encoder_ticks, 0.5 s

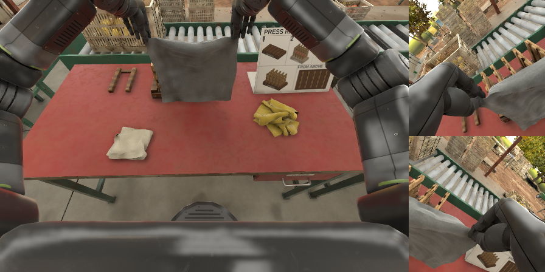R joints 87 25 -65 85 44 -84 52, 626 -99 1151, 20 0 -98, 98 0 20, 0, tips 13 47 123, 21 45 124, 2 53 127, -13 47 122, -28 49 109. L joints 85 38 -63 91 49 -80 47, 617 193 1151, 20 0 -98, -98 0 -20, 0, tips 14 -43 124, 22 -52 126, 5 -49 125, -12 -47 122, -27 -49 109. Torso joints 339. Base. Head 0 57. Camera 70 1 1416, 53 0 -85, 0 -100 0
3034,2328,1310,3020,2546,1090,2641,0,13,47,123,21,45,124,2,53,127,-13,47,122,-28,49,109,3019,2481,1329,3084,2611,1133,2578,0,14,-43,124,22,-52,126,5,-49,125,-12,-47,122,-27,-49,109,339,0,0,2048,2049,2701

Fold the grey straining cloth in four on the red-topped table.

2966,2399,1305,3190,2533,1046,2721,0,21,85,98,18,24,111,6,35,118,-13,47,122,-28,49,109,2954,2546,1321,3246,2589,1101,2668,0,22,-86,96,18,-23,111,5,-37,118,-12,-48,122,-28,-49,109,339,0,0,2048,2050,2700
